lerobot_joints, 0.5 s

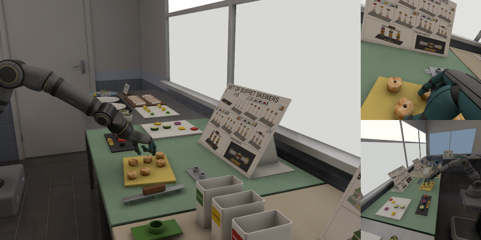R joints 4 28 -8 96 36 15 -1, 621 -56 57, 23 36 -91, 85 -52 0, 27, tips 12 12 105, 13 67 106, 6 37 62. Torso joints 487. Base. Camera 367 -1153 473, 32 91 -25, 94 -34 -1
{"j1.pos": 3.9, "j2.pos": 28.0, "j3.pos": -8.2, "j4.pos": 95.7, "j5.pos": 35.9, "j6.pos": 15.4, "j7.pos": -0.8, "grip.pos": 33, "thumb_x.pos": 12.4, "thumb_y.pos": 12.3, "thumb_z.pos": 104.7, "index_x.pos": 12.6, "index_y.pos": 66.7, "index_z.pos": 105.7, "middle_x.pos": 5.5, "middle_y.pos": 36.7, "middle_z.pos": 62.0, "t1.pos": 487.3, "forward.pos": 0.0, "left.pos": 0.0, "turn_left.pos": 0.0}

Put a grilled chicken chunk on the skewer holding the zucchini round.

{"j1.pos": 2.5, "j2.pos": 31.6, "j3.pos": -7.8, "j4.pos": 95.2, "j5.pos": 36.2, "j6.pos": 12.4, "j7.pos": 0.4, "grip.pos": 32, "thumb_x.pos": 12.4, "thumb_y.pos": 13.9, "thumb_z.pos": 104.7, "index_x.pos": 12.6, "index_y.pos": 65.1, "index_z.pos": 105.7, "middle_x.pos": 5.5, "middle_y.pos": 36.8, "middle_z.pos": 61.7, "t1.pos": 487.3, "forward.pos": 0.0, "left.pos": 0.0, "turn_left.pos": 0.0}
